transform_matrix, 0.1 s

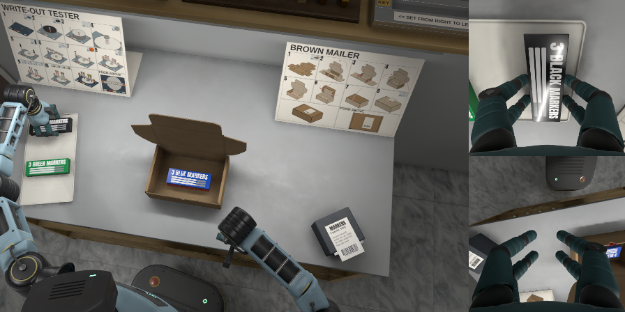R 347 -210 1016, 3 0 -100, -1 100 0, 28, tips 19 -22 131, 19 22 131, -19 22 131, -19 -22 131. L 518 560 842, 0 0 -100, 91 42 -1, 49, tips 18 32 131, 19 -33 131, -19 -33 131, -19 32 131. Base. Camera 194 -275 2165, 31 13 -94, 34 -94 -2
right matrix: -1.000 -0.009 0.027 0.347 -0.008 1.000 0.003 -0.210 -0.027 0.002 -1.000 1.016; gripper: 0.028; thumb: 0.019 -0.022 0.131; index: 0.019 0.022 0.131; middle: -0.019 0.022 0.131; ring: -0.019 -0.022 0.131
left matrix: -0.415 0.910 -0.005 0.518 0.910 0.415 -0.003 0.560 -0.001 -0.006 -1.000 0.842; gripper: 0.049; thumb: 0.018 0.032 0.131; index: 0.019 -0.033 0.131; middle: -0.019 -0.033 0.131; ring: -0.019 0.032 0.131
base: 0.000 0.000 0.000

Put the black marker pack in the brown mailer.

right matrix: -1.000 -0.009 0.025 0.347 -0.009 1.000 0.004 -0.210 -0.025 0.003 -1.000 1.016; index: 0.019 0.021 0.131
left matrix: -0.416 0.910 -0.005 0.518 0.910 0.416 -0.003 0.559 -0.001 -0.005 -1.000 0.844; gripper: 0.031; thumb: 0.018 0.022 0.129; index: 0.019 -0.017 0.128; middle: -0.019 -0.017 0.128; ring: -0.019 0.016 0.128
